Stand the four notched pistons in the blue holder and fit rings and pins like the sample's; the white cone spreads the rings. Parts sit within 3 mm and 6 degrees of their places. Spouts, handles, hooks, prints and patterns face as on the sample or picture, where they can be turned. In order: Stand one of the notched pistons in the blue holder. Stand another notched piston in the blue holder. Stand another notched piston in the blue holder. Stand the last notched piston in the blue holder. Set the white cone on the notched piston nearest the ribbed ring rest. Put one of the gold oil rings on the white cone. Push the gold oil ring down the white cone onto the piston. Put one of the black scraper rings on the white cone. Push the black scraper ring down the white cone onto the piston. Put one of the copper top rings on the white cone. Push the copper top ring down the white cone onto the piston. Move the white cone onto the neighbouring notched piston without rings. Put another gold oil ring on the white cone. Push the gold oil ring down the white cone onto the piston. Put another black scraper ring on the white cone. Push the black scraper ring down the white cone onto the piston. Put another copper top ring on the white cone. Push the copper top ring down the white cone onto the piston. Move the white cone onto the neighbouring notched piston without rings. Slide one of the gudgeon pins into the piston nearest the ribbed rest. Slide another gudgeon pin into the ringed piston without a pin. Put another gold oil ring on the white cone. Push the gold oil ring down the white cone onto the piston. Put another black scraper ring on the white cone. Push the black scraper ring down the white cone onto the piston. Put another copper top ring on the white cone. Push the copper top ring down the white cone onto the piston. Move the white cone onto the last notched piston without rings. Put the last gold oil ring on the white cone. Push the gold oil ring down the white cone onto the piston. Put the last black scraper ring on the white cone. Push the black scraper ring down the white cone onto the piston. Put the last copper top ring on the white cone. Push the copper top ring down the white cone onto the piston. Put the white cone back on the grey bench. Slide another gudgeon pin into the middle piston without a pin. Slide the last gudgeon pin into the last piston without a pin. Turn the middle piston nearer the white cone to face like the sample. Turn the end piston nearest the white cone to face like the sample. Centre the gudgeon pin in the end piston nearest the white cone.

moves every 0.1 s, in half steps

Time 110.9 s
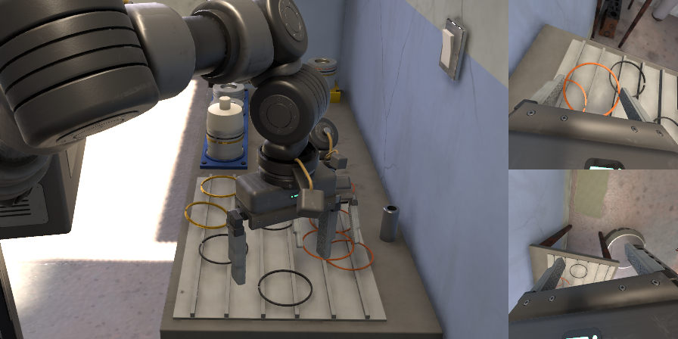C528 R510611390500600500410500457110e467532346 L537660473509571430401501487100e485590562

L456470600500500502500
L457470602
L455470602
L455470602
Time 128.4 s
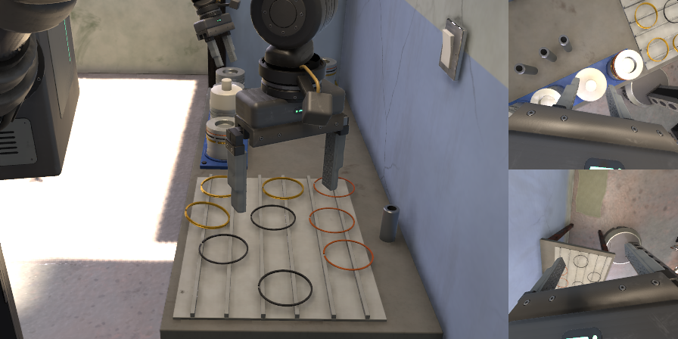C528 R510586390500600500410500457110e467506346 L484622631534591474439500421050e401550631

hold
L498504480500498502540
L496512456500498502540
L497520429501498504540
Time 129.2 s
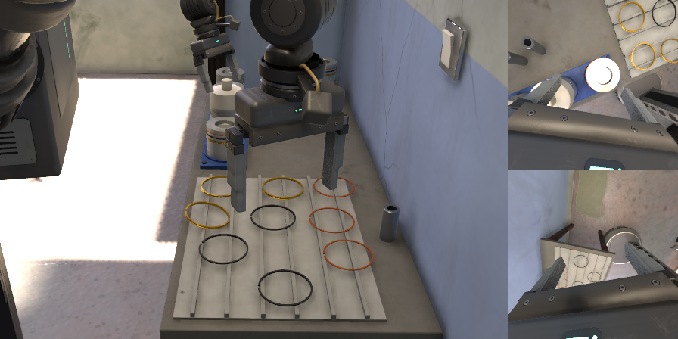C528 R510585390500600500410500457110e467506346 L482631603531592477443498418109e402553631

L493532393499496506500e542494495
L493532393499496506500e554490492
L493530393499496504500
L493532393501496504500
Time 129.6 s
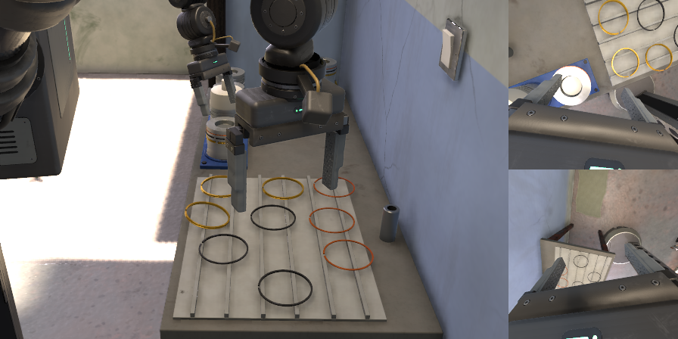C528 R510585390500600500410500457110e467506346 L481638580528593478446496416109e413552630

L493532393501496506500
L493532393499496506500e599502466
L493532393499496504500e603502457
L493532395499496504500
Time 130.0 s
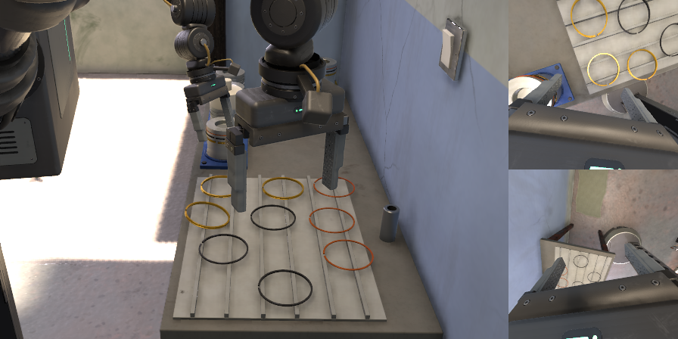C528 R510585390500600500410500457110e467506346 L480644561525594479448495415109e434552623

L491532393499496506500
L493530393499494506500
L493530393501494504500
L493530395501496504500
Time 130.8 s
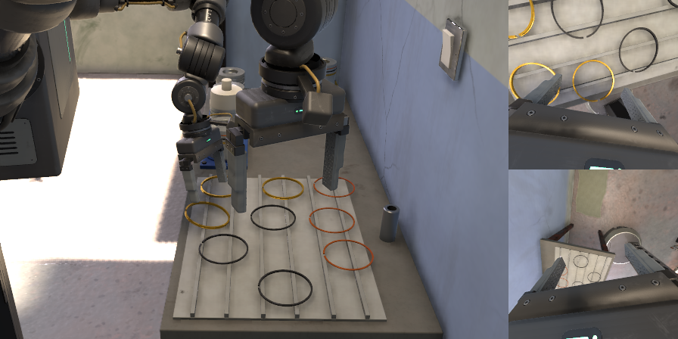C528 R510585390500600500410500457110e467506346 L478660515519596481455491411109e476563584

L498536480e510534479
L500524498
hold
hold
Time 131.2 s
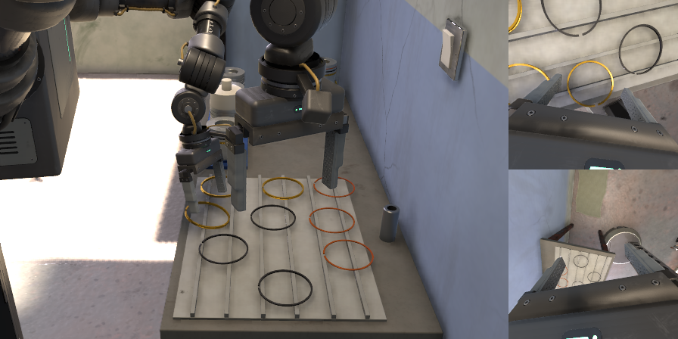C528 R510585390500600500410500457110e467506346 L478664514519596481455491411109e477568581

hold
hold
hold
L498512500
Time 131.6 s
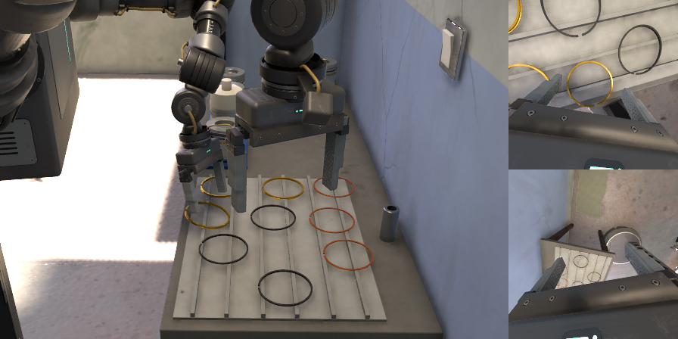C528 R510585390500600500410500457110e467506346 L478664514519596481455491411109e477568582

L496524501
L496534501
L500538500
L500532500
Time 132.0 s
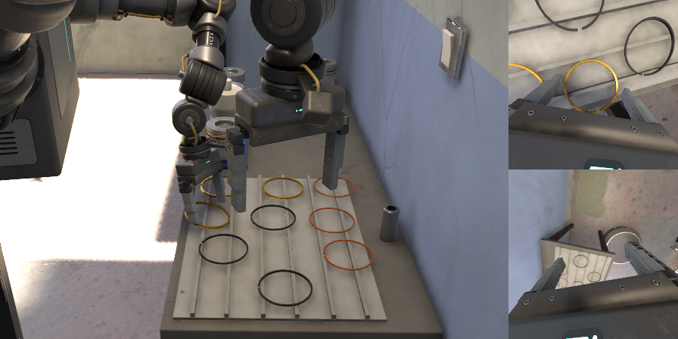C528 R510585390500600500410500457110e467506346 L478672514519596481455491411109e476574582

L500524500
L498512500
hold
hold
L500500500500500500490
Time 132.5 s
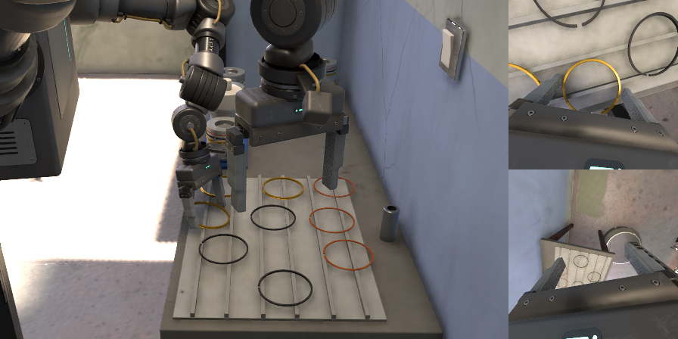C528 R510585390500600500410500457110e467506346 L477674514519596481455491411109e475577582

hold
hold
hold
L500500502500500500497
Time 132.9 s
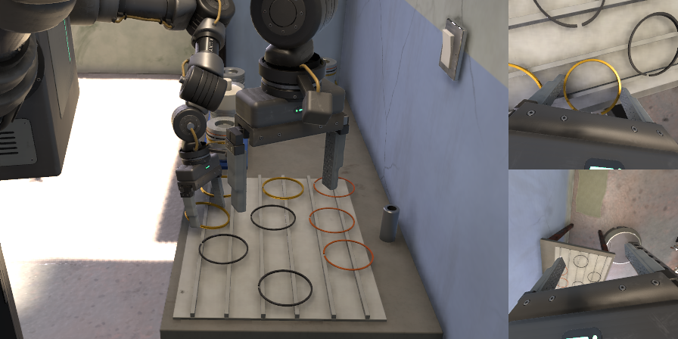C528 R510585390500600500410500457110e467506346 L477674514519596481455491411100e475577582

hold
hold
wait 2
L500480502
L500456508500498500500
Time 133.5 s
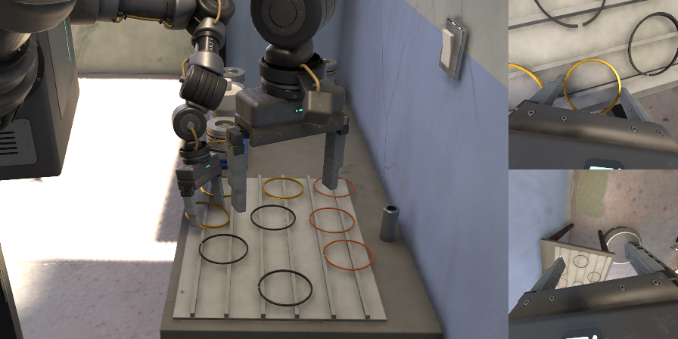C528 R510585390500600500410500457110e467506346 L477672515519596481455491411099e475576583

L502436530502494498500
L504430554502488498500
L505440579502482498500
L507454597501476496500e446448579
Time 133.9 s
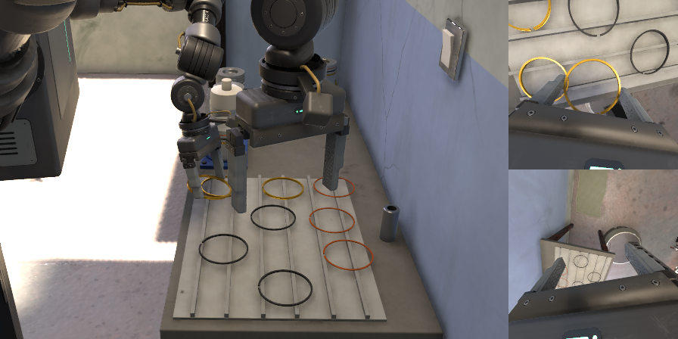C528 R510585390500600500410500457110e467506346 L478659525522596483463493408099e471564592

L509464605501474496500
L509466607503476495500
L509466607503476495500
L509464605503474495500
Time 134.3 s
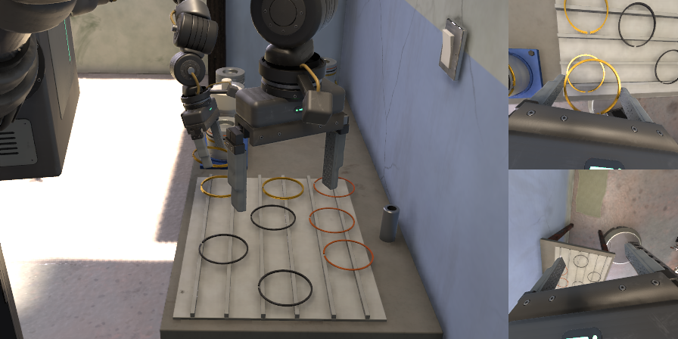C528 R510585390500600500410500457110e467506346 L480651548528595489480495402099e455556610

L507464607503474495500e412468564
L507466607503474495500
L509466609503474495500
L509466607503474495500
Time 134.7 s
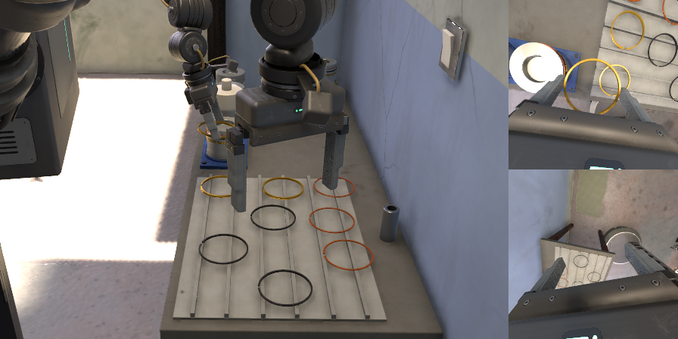C528 R510585390500600500410500457110e467506346 L481644570533594497499497400099e434551623

L509466607503474495500
L507466605503474495500
L507464607503474495500e429490520
L509464607503474495500e434494516
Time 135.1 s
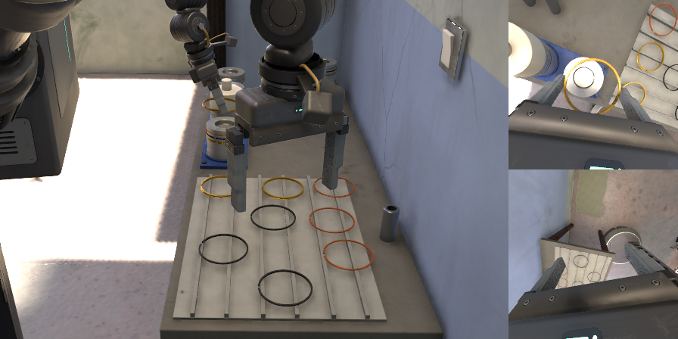C528 R510585390500600500410500457110e467506346 L482636593536593505518498402099e416549629

L509464607503474495500e439502513
L507466607505474495500e451502509
L505466609505474495500
L507472607503476495500
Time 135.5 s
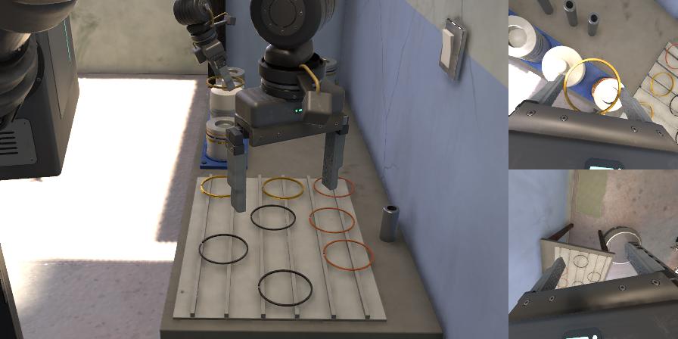C528 R510585390500600500410500457110e467506346 L484629616537592514536499407099e404550631

L506500593503478497500
L506530574503482497500
L504542544502490498500
L502540518
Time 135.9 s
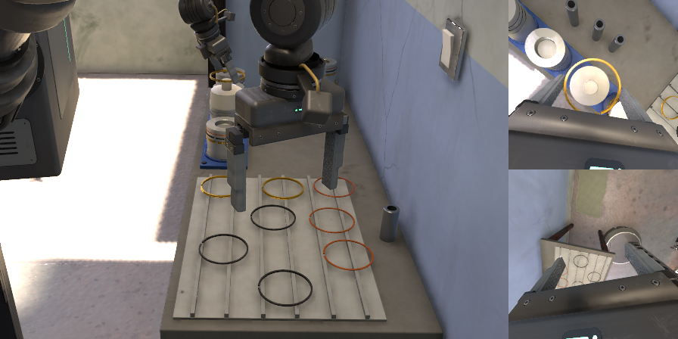C528 R510585390500600500410500457110e467506346 L485633632537591519548499412099e402553631

L500524500
hold
hold
hold
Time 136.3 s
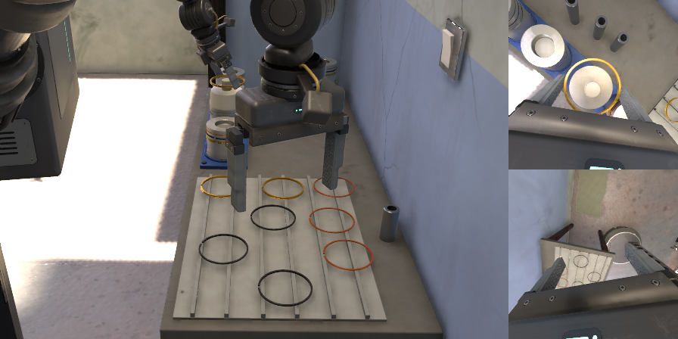C528 R510585390500600500410500457110e467506346 L484636632537591520548500412099e402553631

hold
L496512501500498500500
L494524499
L494534499
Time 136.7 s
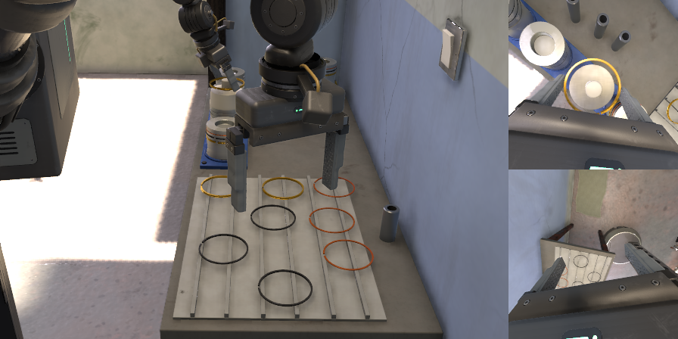C528 R510585390500600500410500457110e467506346 L484638632537591520548500412099e402554631

L498538498
L500536500502500500500
L500530500502500500507
L498518500
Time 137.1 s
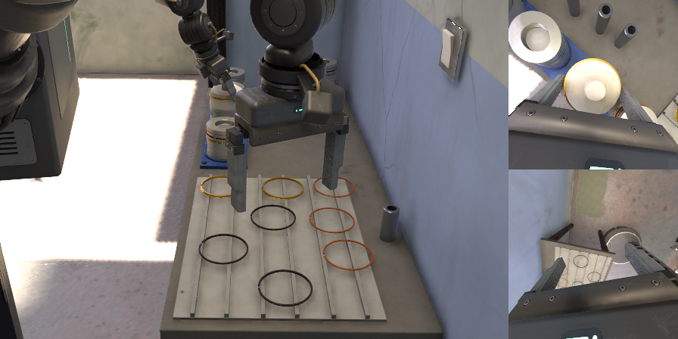C528 R510585390500600500410500457110e467506346 L484646632537591521548500413101e404556631

hold
hold
L500498500
L502496500504500491500
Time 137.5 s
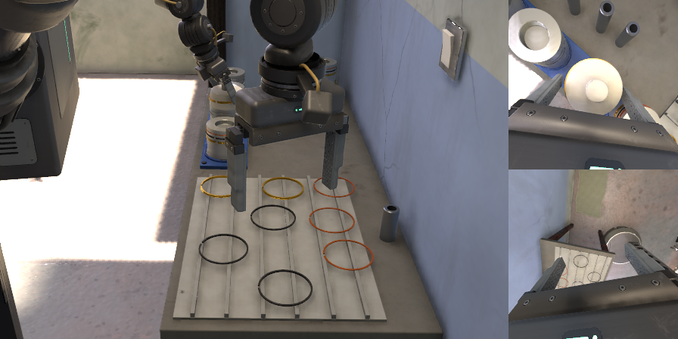C528 R510585390500600500410500457110e467506346 L484647632537591521548500413106e404556631

L504494499510500481500
L502492502513500475500
L502488502514500470500
L502488502516500470500
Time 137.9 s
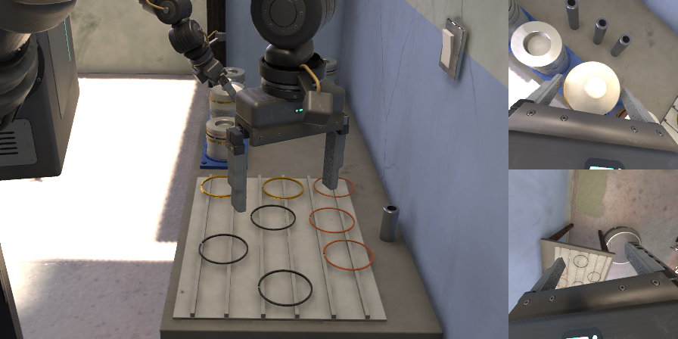C528 R510585390500600500410500457110e467506346 L484645632551581528548500413106e395559632

L504488501516500470500
L502490502513500475500
L500490500510500479500
L500494500506500489500
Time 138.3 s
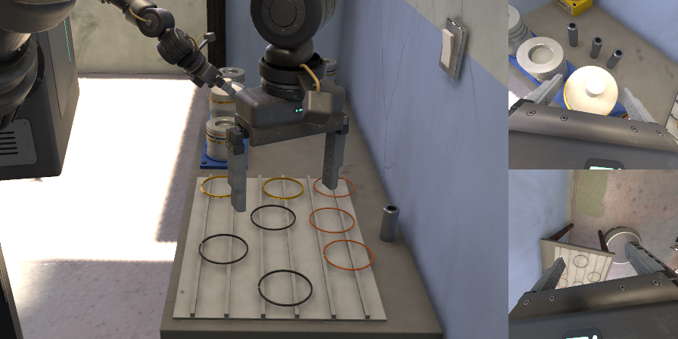C528 R510585390500600500410500457110e467506346 L485643633565567536549500413106e388562631

hold
hold
L502500500500502500490
L500500500
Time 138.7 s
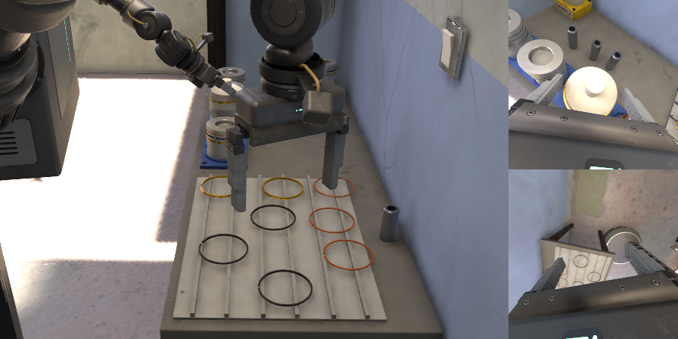C528 R510585390500600500410500457110e467506346 L485642633566566536548500412106e388562631

L498500500500500500500
hold
L500502500
L502516500
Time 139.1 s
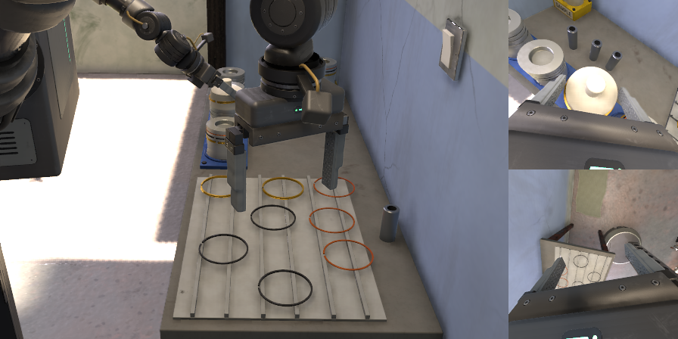C528 R510585390500600500410500457110e467506346 L485643633566566536548500412096e388562631

L500530500500500500503
L500538500
L498544500e520516498
L496554499e520522498
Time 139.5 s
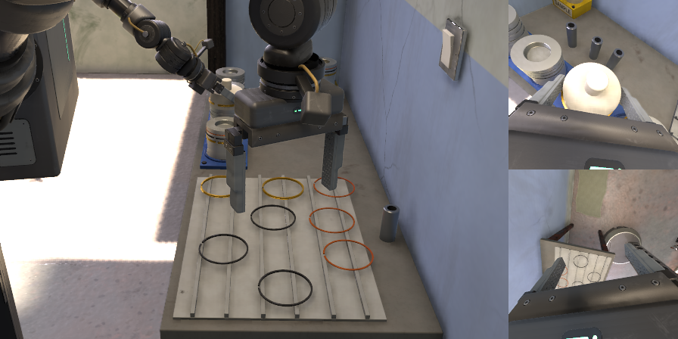C528 R510585390500600500410500457110e467506346 L485647633567564537549500413099e391564632

L494562499
L496568501
L505552503
L500540500
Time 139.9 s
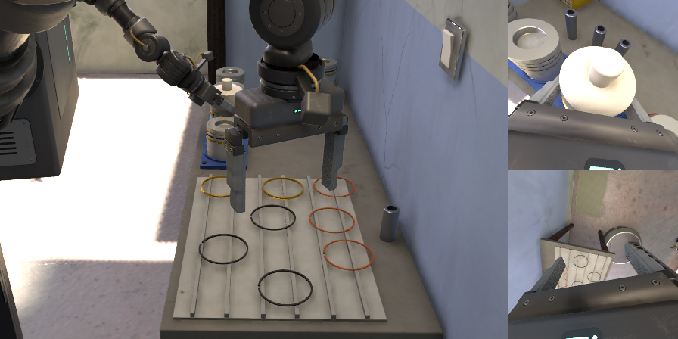C528 R510585390500600500410500457110e467506346 L485655633567564537548500413099e395567631

L496530499
hold
hold
hold
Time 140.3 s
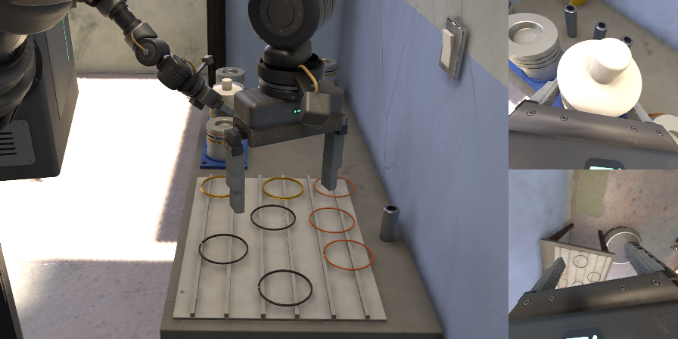C528 R509585390500600500410500457110e467506346 L485658633567564537548500413099e397568631

hold
L498520498
L498524498
hold
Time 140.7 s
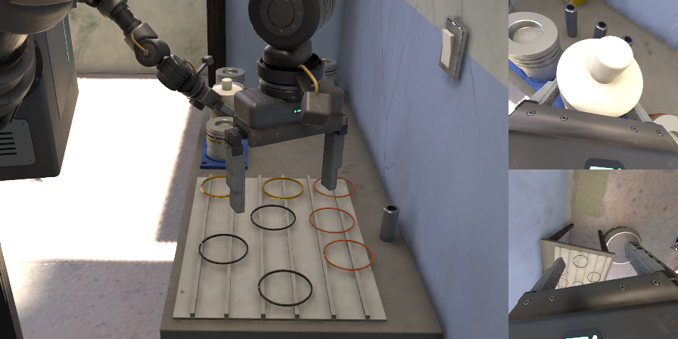C528 R509585390500600500410500457110e467506346 L485658633567564537549500413099e397569631

hold
L498522500497500505510
hold
hold
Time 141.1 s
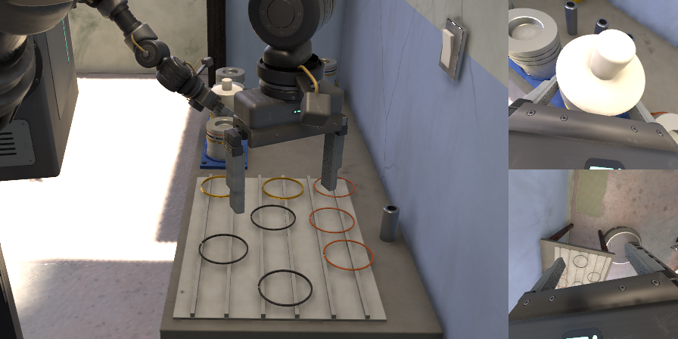C528 R509585390500600500410500457110e467506346 L485659632567565537549500413109e397569631

L500514502
L503508503
L503488503
L505462505
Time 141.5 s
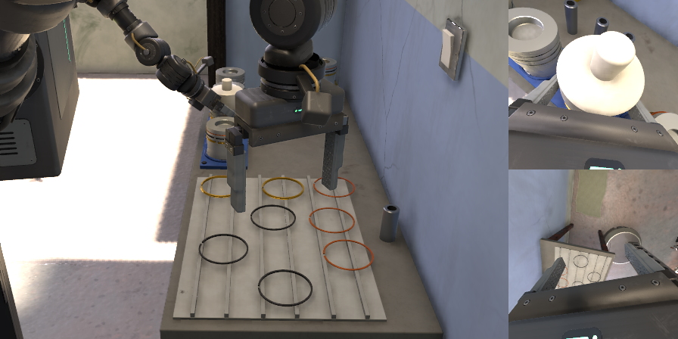C528 R510585390500600500410500457110e467506346 L485658632566566537549500413109e396568631

L503426503
L499400496
L499388486500502500500
L505392474
